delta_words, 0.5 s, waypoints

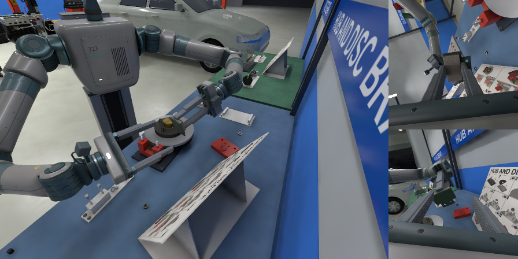R -96 356 413, 78 0 63, 58 39 -72, 92. L -40 366 508, -75 32 -59, 37 93 4, 37. Base. Camera 607, 1 62 79, 100 -2 0

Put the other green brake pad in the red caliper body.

R left 1 L left 5 up 10 near 49 tipaway 13 ccw 6 tipleft 32 close 10 B500500500
